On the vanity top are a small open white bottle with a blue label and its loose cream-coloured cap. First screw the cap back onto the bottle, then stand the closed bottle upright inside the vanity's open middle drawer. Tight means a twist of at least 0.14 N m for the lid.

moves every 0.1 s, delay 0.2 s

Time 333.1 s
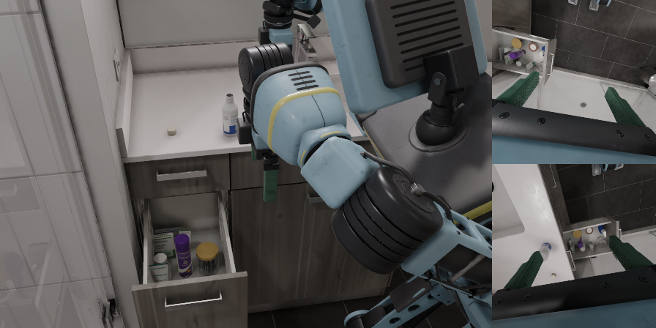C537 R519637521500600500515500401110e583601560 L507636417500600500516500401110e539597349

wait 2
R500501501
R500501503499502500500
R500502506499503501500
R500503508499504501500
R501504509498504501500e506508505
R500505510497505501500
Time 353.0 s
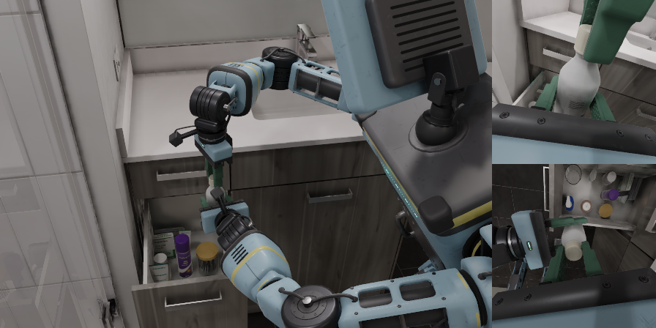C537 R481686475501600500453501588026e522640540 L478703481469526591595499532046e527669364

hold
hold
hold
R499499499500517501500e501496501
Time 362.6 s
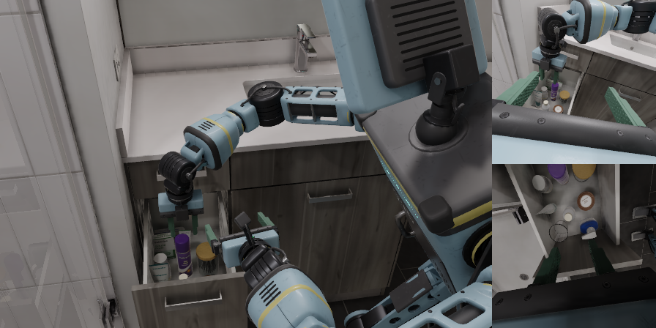C537 R458732477500600500599500516047e515660527 L493683438469526591595500532110e536642321

hold
hold
hold
hold
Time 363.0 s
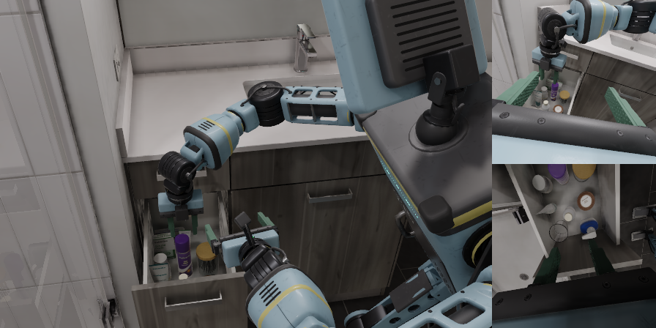C537 R458732477500600500599500516047e515660527 L493683438469526591595500532110e535642321

hold
hold
hold
hold
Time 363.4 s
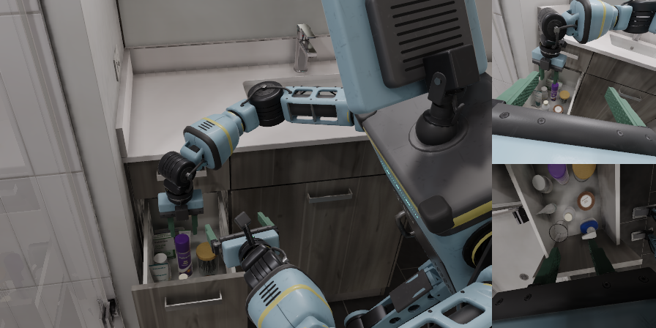C537 R458732477500600500599500516047e515660527 L493683438469526591595500532110e535642321

done
